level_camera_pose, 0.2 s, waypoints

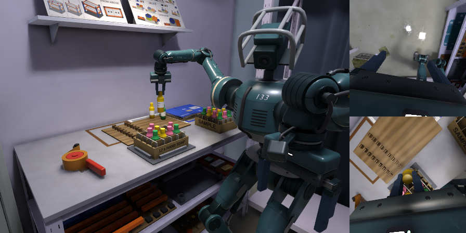R -82 230 1207, -5 95 31, 98 -2 21, 24. L 216 273 340, 0 100 0, -46 0 89, 110. Base. Camera 512, 0 29 96, 100 0 0
R480558552495595531598498521024 L554568335500600500454500589110 B500500500

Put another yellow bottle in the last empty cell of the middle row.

R482557538495595530598498521020
